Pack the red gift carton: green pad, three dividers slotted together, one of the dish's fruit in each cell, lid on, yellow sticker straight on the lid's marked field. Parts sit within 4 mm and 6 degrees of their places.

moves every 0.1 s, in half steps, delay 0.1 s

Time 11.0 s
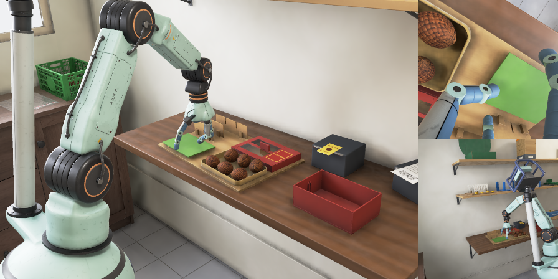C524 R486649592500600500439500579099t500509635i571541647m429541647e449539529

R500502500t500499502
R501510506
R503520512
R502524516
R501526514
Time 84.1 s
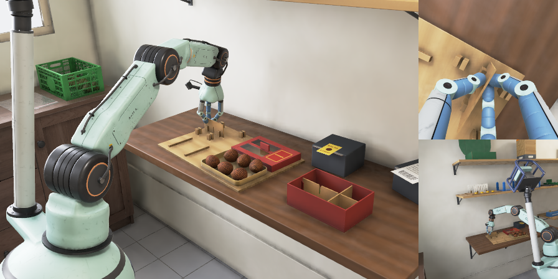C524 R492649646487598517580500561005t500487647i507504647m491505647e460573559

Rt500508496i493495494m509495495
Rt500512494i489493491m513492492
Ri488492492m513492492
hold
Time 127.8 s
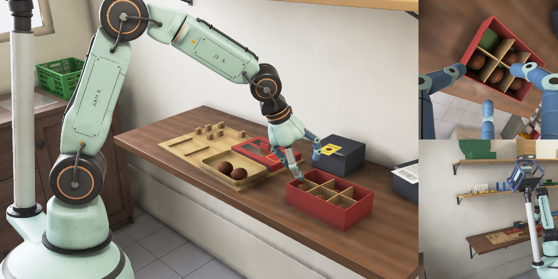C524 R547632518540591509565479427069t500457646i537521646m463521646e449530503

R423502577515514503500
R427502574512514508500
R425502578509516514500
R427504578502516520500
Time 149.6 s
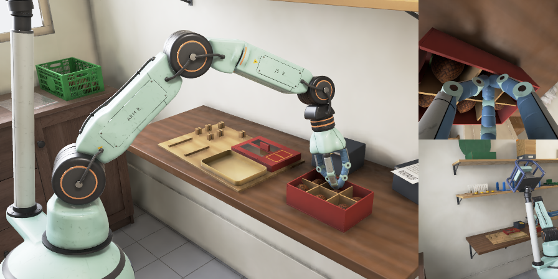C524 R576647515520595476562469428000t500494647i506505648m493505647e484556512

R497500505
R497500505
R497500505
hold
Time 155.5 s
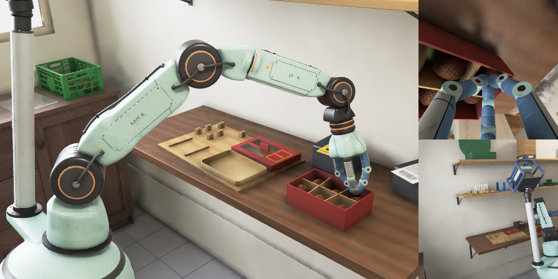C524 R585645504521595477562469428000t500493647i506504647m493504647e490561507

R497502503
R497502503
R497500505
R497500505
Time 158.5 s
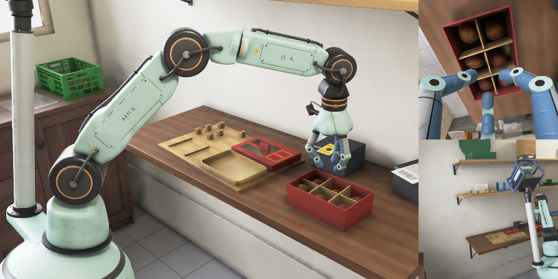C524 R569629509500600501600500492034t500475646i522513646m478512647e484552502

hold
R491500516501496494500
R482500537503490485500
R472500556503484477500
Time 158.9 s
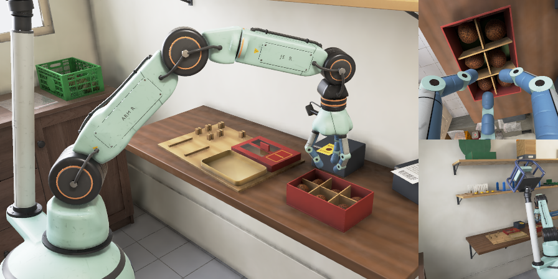C524 R568629511504600501600496494034t500475646i522513646m478512647e480548503

R466500567502482473500
R462500578502478473500
R460502585504476472500
R458504587503476479500
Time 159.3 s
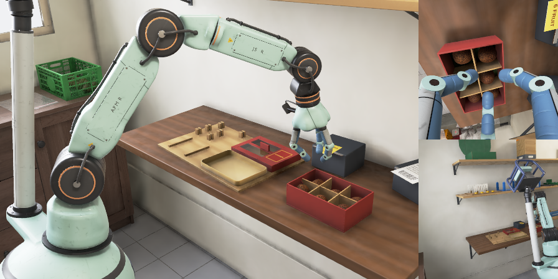C524 R562629524521598504598479507034t500475646i522513646m478512647e468540507

R457504592500474484500
R460506593500474490500
R458506596499474494500
R458508596496474501500
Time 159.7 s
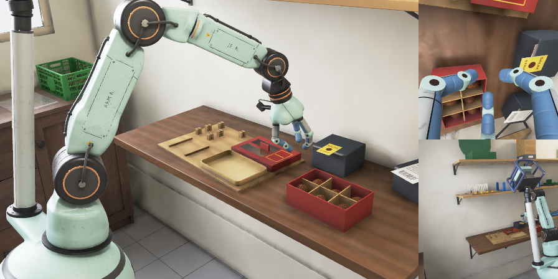C524 R553630544532594510591466524034t500475646i522513646m478512647e459536510

R458508596491474506500
R462510595484476510500
R463512590479478515500
R467512581477482517500
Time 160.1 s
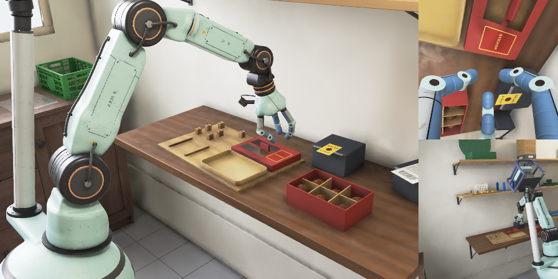C524 R544632564527596508585472544034t500475646i522513646m478512647e459538517

R470514576475484518500
R476522573473486518500
R483534569475488518500
R497542550486492511500
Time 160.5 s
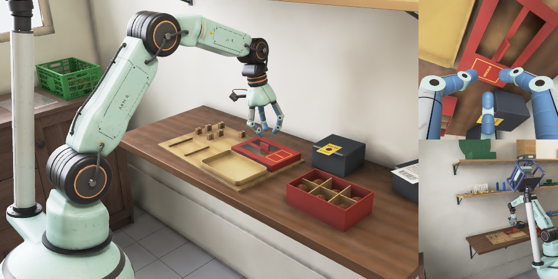C524 R536636583513599490581495558034t500475646i522513646m478512647e468552534

R510542526495496505500
R510526508
R505510503
hold
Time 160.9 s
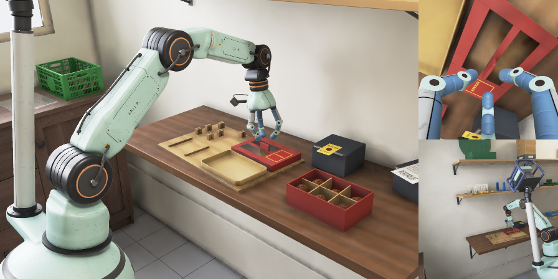C524 R537643588510599486579501561034t500475646i522513646m478512647e471559538

hold
R502520498500500498500t500504500i496497500m504498500
R503540495
R502540498500500498500t500504500m504498500
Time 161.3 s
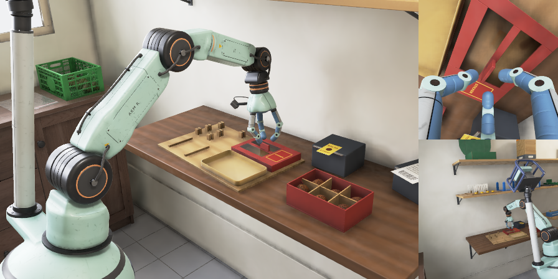C524 R537646588510598486579500561031t500477646i521512647m479512647e471559539

R502528498t500504500i496497500m505498500
R500514500t500504500i496498500m504498500
Rt500504500i496498500m504498500
R500502500t500504500i496498500m504497500
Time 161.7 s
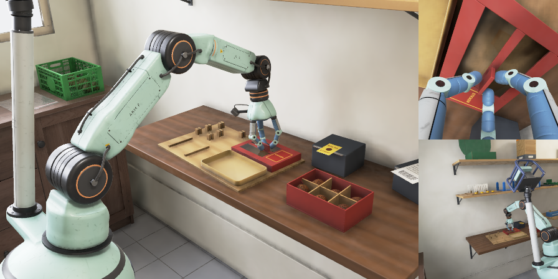C524 R538651588511598486580500561020t500482646i516509646m484509647e472560539

Rt500504500i496498500m504497500
Rt500504500i496498500m505497500
Rt500504500i496498500m505498500
Rt500499500i496498500m505498500
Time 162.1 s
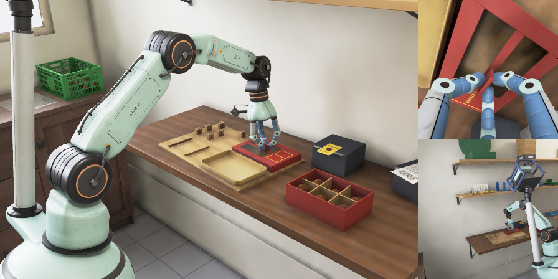C524 R538651587511598486579500561011t500486646i511507646m488506647e472560539

Ri496497500m500500499
Ri496497500m499500499
Ri496497500
Ri495497500
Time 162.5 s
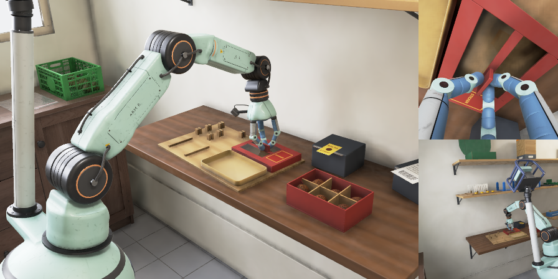C524 R538651587511598486579500561008t500484647i507505647m490506646e472560539

Rt500505498i495496496m506496497
Rt500510495i490493492m512493493
Rt500514493i486491488m516490490
R500498500i487492490m514492491
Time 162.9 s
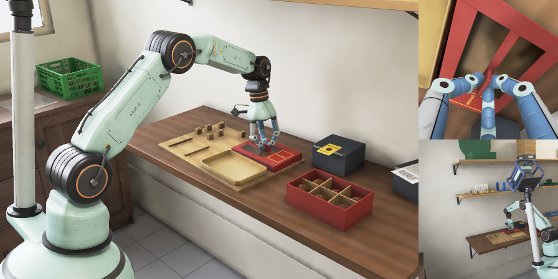C524 R538651587511598486579500561003t500486646i505503646m493504645e472560539

R500486500
R502472498502500500500
R503456487507498494500t500511495
R506442472512496489500
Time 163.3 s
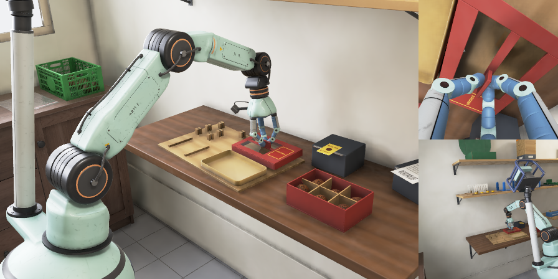C524 R538647587512598487579499561002t500487646i505503645m493504644e472559539

R508440455519496483500
R511444442524494480500
R514446435526492478500
R519446428526492478500
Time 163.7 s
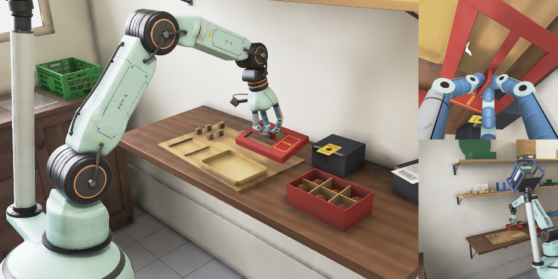C524 R541635577525597503575479562002t500487646i505503645m493504644e464545527

R521448419522494479500
R523450413516494482500
R524456406507496486500
R526464406500498492500
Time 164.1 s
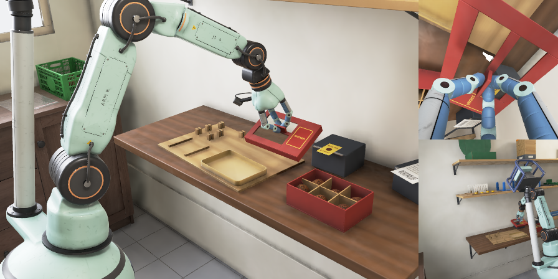C524 R546623560538591519567459561002t500487646i505503645m493504644e452533512

R527470404493500497500t500512494
R529476401486502503500
R528490407480504511500
R529500411477504517500
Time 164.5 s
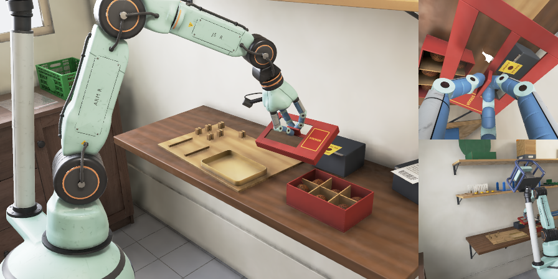C524 R552617538538591513567463564002t500487646i505503645m493504644e449531506

R526508422475504524500
R523516431474506529500t500511494
R522520442476506528500
R521524446477506526500
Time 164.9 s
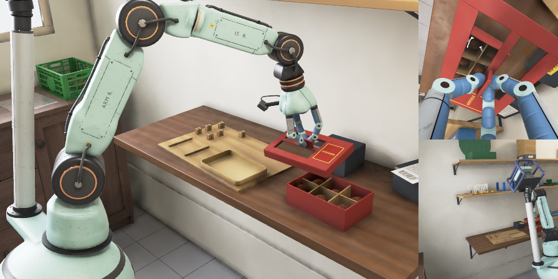C524 R557620522521598495574487566002t500487646i505504645m493504644e460535507

R514534460482504519500
R507538478488502511500
R502524491
hold
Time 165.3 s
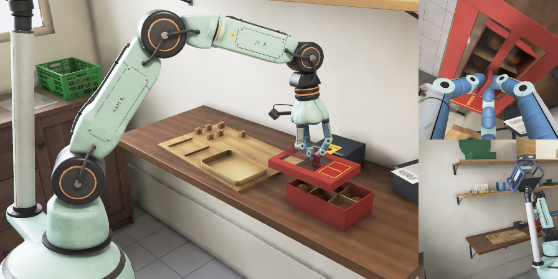C524 R560627514509598484576504565002t500487646i505504645m493504644e472543508

hold
R500500500
R506504499
R534520488500504500500
R559538480500508500500t500511495i486491490
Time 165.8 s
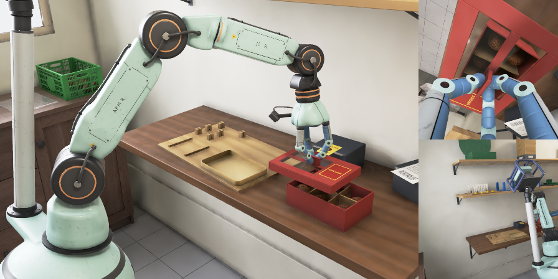C524 R560627514509598483576504565002t500487646i505504645m493504644e472543508

R551544482
R524536490500504498500
R505518497i487492491
hold
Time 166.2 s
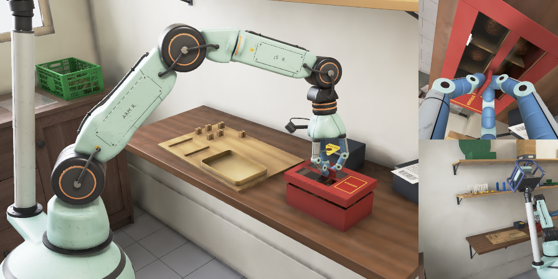C524 R569636510508598483579504561002t500487646i505503645m493504644e482551507

hold
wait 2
R500502500
R500504500
R500506500
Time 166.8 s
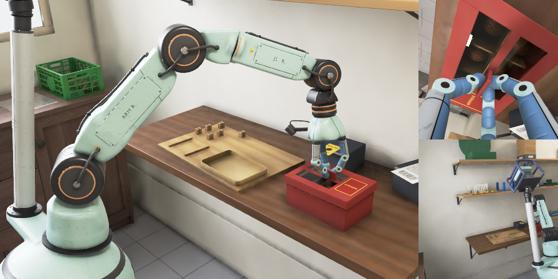C524 R569636510509598483579503561002t500487646i505504645m493504644e482551507

R500506500
R500506500
R500506500
R500506500
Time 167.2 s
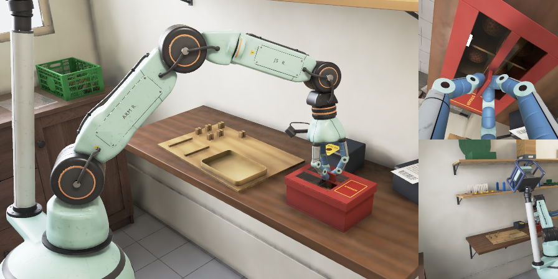C524 R569638510509598483579503561002t500487646i505504645m493504644e482552507

R500508502
R500508502
R500510500
R500512498
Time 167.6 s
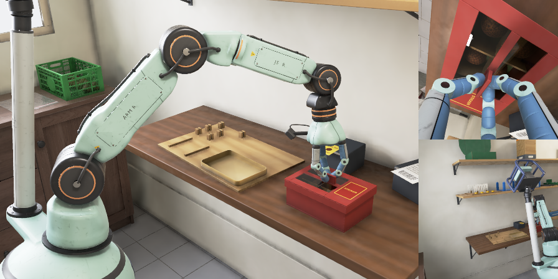C524 R570639511509598483579503561002t500487646i505504645m493504644e482552508

R500512500
R498510500
R498510500
R500510500
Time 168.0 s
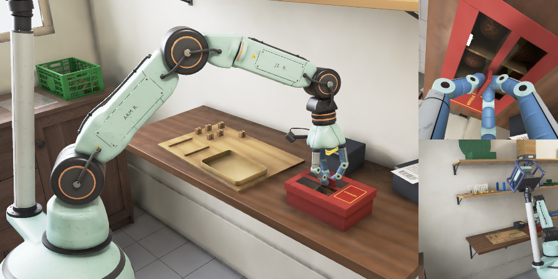C524 R569642510509598483579504561002t500487646i505504645m493504644e483553508

R502510500
R500500500
hold
hold
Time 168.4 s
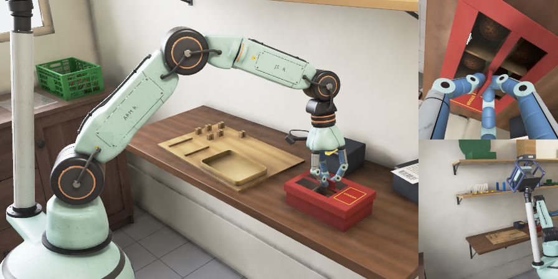C524 R569642510509598483579504561002t500487646i505504645m493504644e483553508

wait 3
R500498500t500509496i489493493m510494494
R500496500t500503499i496497498m504497498
R502494500t500499500i501500500m499500500
R502488500t500497500i502501500m497501500
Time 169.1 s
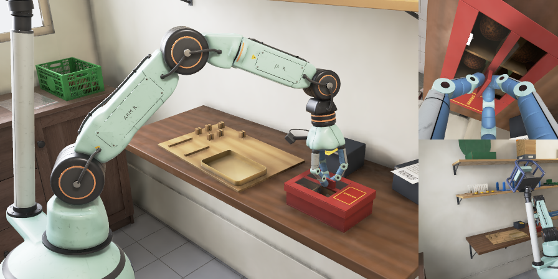C524 R569642510509598483579503561004t500486647i505504646m493505645e483553508

R500468500t500496500i504502500m496502500
R498448502502498500500t500484499i517509500m486508500
R497444513510498491500i519510500m485508501
R495452524517498484500t500491500i515508501
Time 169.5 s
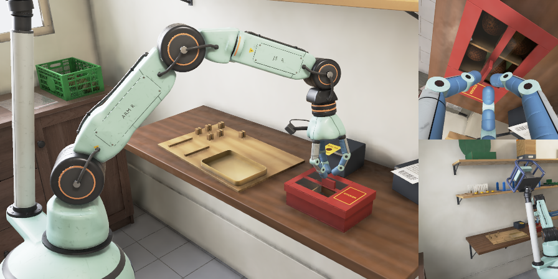C524 R569634511510598485579502562021t500476646i513508646m486509645e481551507

R493472532524496478500
R492492537527496475500m497502501
R492500539527496475500m498501501
R492502539527496475500
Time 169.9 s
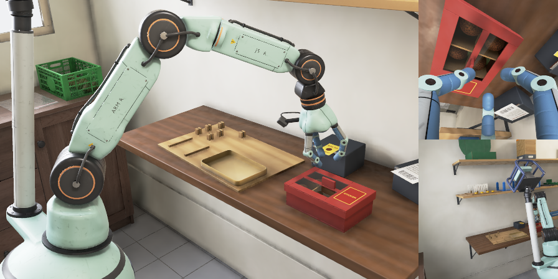C524 R568629519526596503575478562040t500471646i524514647m476514646e472542506

R492502539527496475500
R492504537527496475500
R492504537527496475500
R492504537527496475500i501500500
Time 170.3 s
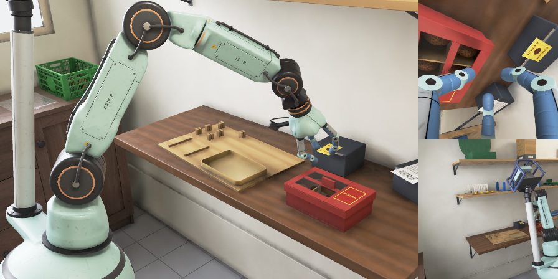C524 R567630528543587523567452557041t500471646i524514647m475514647e464537505

R492506539527496475500
R494506536525496476500
R494506536525496476500
R492506539527496475500
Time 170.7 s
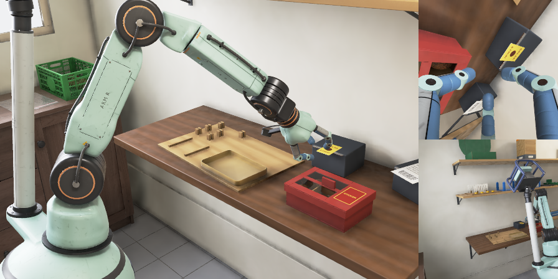C524 R565630537556572540555431547042t500471646i525514647m475514647e460535504

R494508538527496475500
R499510539525496474500
R508518533520498479500
R514524527513498485500
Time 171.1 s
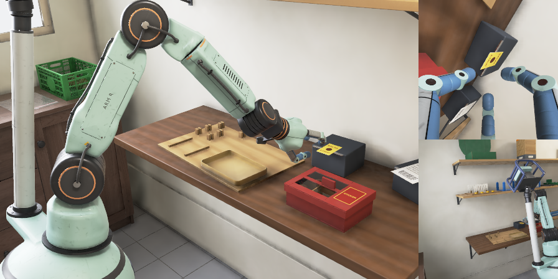C524 R565632546566553554540415534042t500471646i525514647m475514647e462536505

R512520518506498492500
R506508507503500497500
hold
hold
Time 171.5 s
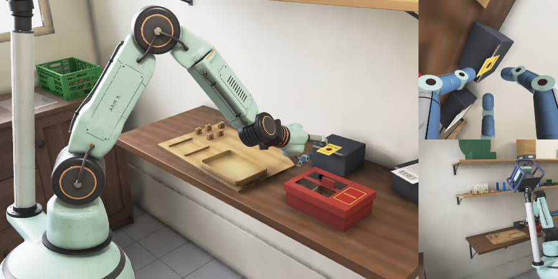C524 R567635549568547556536412530042t500471646i525514647m475514647e468540507

R520522506505492495500t500503500i496498500m503498500
R540542514510488490500t500505500i495498500m505498500
R543540517510492490500i495498500m505497500
R531526520508496490500t500505500i495497500m505497500
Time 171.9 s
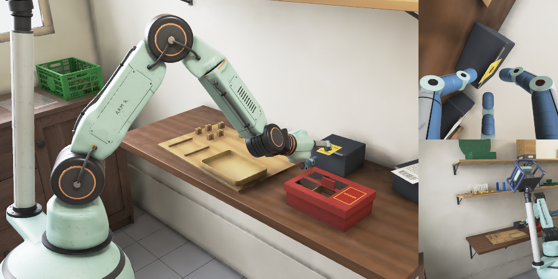C524 R573641551567540563530408527033t500475646i521513647m479512647e478548508

R523512521t500505500i495497500m505497500
R521504520t500505500i495497500m505497500
R513500513t500505500i495497500m505497500
Rt500505500i495497500m505497500
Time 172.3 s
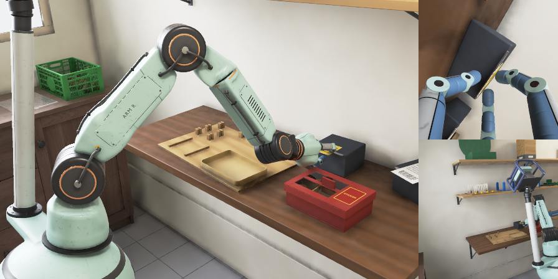C524 R577643555567537564527407525023t500480646i517510647m483509647e481551509

R500500500t500505500i495497500m505497500
Rt500505500i495497500m505497500
Rt500505500i495497499m505497499
Rt500505500i495497499m505497499
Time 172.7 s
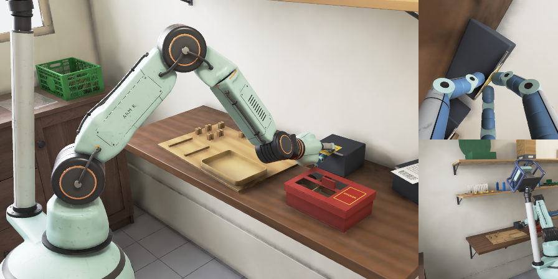C524 R577643555567537564527407525010t500487647i511507647m489506647e481552509

Rt500505500i495497499m505497499
Rt500505500m505497500
Rt500505500m505496500
Ri499498499m502498499
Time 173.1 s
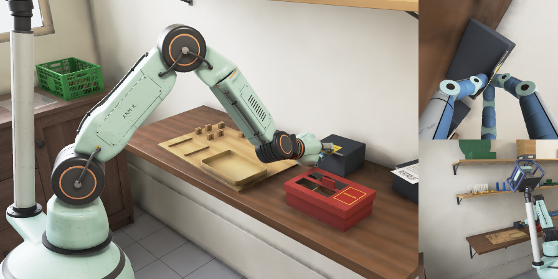C524 R577643555568537564527407525003t500491647i508506647m492506648e481551509

Rt500503498i495495497m505495496
Rt500506496i491493494m509492493
Rt500508494i488491492m512491491
Ri489492493
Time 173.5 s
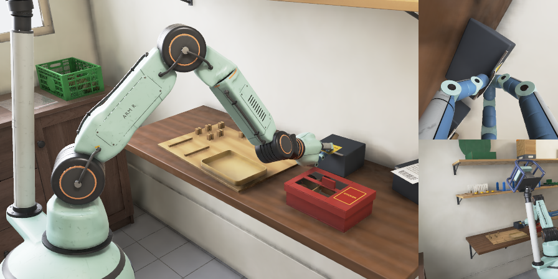C524 R577642555568537564527407525001t500492647i506506646m494506647e481551509

Rt500509496
Rm511492493
hold
hold
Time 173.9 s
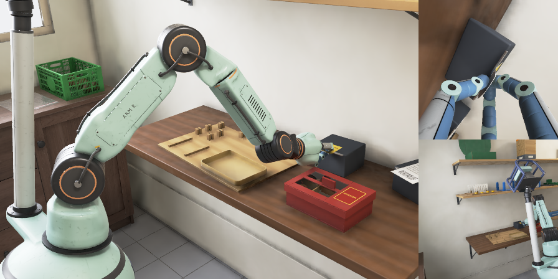C524 R577642555568537564527407525000t500493646i506505646m494505646e481552509

hold
R500496500
R502488502
R503478503t500508495
R503468503
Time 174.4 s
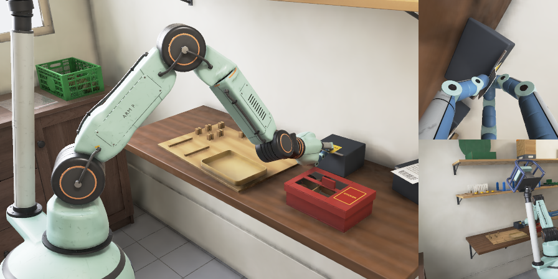C524 R577642556567537564528407525000t500493647i506505646m494505646e481551509

R504460501
R506456490498500502500
R502462454497502505500
R497474415494502508500
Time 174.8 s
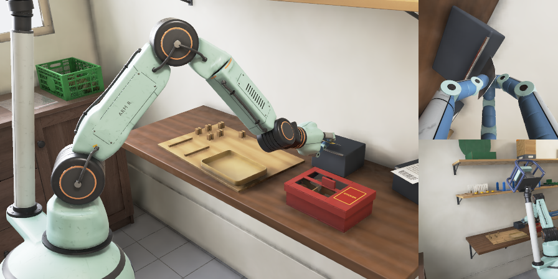C524 R578634555567538564528408526000t500493646i506504646m494504646e477547508

R497482394492502510500
R496486390490502510500
R496490392490504510500
R496490390490504510500
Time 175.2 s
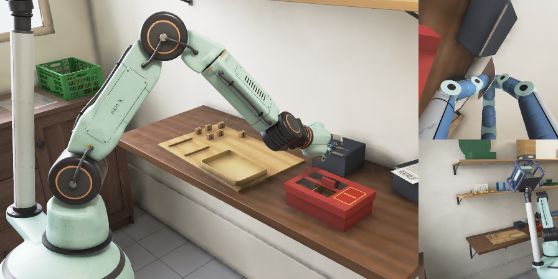C524 R578629532565547559535412531000t500492646i506504646m494504646e472541499

R496492390490502510500
R494494393490502510500
R496496392490502510500
R495498397492502510500
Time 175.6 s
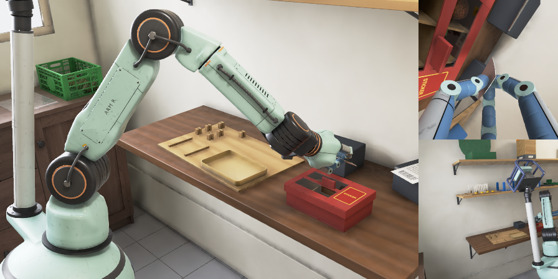C524 R577628508562556554542417537000t500492646i506504646m494504646e471540491

R497512423494502508500
R498524455495502505500
R500518484
hold
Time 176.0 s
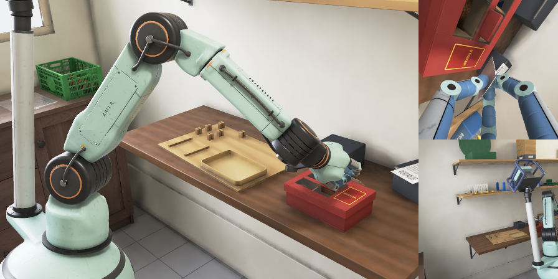C524 R576630494560561552547421540000t500492646i506504646m494504646e473541487

R500500500
hold
R502502502
R510510506
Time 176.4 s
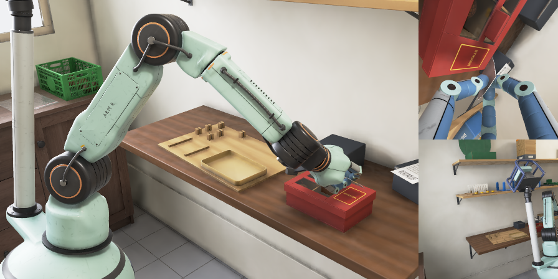C524 R576631493560562551547421540000t500492646i506504646m494504646e473542487

R517520513498498502500
R518522516495498507500
R515518513492498512500
R510508510486498518500
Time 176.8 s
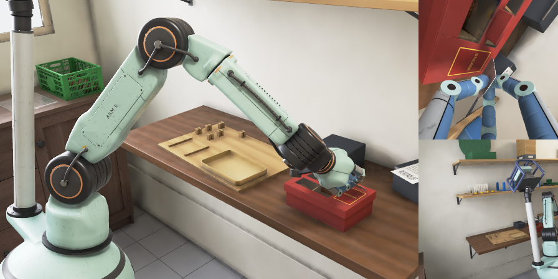C524 R579635496557565550549424542000t500492646i506504646m494504646e477545487

R508504506479500525500
R505500505476500528500
R505500503476500530500
R505500503476500530500
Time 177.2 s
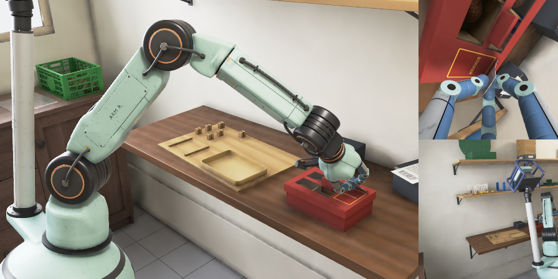C524 R580636497545579541560439552000t500492646i506504646m494504646e478545489

R503502505474500529500
R503502505474500529500
R505502503478500528500
R502502500486500518500
